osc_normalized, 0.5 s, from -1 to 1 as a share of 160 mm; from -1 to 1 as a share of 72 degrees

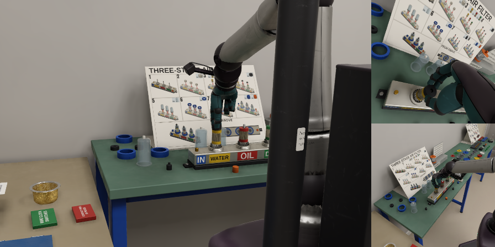R 531 -60 125, 0 2 -100, 90 -43 -1, 20, tips 16 30 123, 23 65 125, 6 65 124, -10 43 56, -22 42 51. Base. Camera -508 519 409, 88 -41 -23, -41 -91 2

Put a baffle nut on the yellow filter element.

[0.006, 0.011, 0.003, -0.005, -0.002, -0.763, 0.90, 0.000, 0.000, 0.000, 0.000, 0.000, 0.000, 0.000, 0.000, 0.000, 0.000, 0.000, 0.000, 0.000, 0.000, 0.000, 0.000, 0.000, 0.000]
